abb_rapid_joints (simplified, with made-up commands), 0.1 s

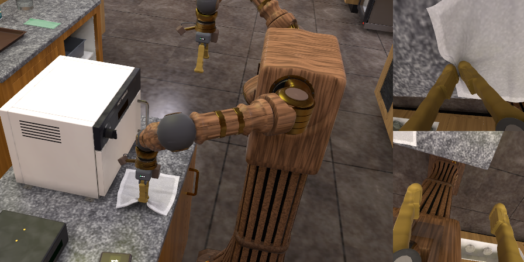R joints 130 32 75 121 122 80 -99, 340 -98 374, 0 0 -100, 0 -100 0, 100. L joints 95 38 48 101 -101 -62 71, 438 270 43, 0 21 -98, 7 -98 -21, 3. Torso joints 573. Camera 158 1184 1007, 11 -80 -58, -98 -19 8
T_ROB_R: MoveAbsJ [130.5,32.1,74.7,120.7,122.3,80.4,-98.8], v10, fine, tool0;
T_ROB_R: g_MoveTo 100.0;
T_ROB_L: MoveAbsJ [94.6,37.9,48.3,100.9,-100.9,-61.6,71.2], v10, fine, tool0;
T_ROB_L: g_MoveTo 2.6;
Set_torso [573.3];

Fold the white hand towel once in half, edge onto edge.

T_ROB_R: MoveAbsJ [130.5,32.2,74.6,120.7,122.2,80.4,-98.9], v10, fine, tool0;
T_ROB_L: MoveAbsJ [94.9,34.2,47.3,100.6,-101.9,-64.8,75.1], v150, fine, tool0;
T_ROB_L: g_MoveTo 5.0;
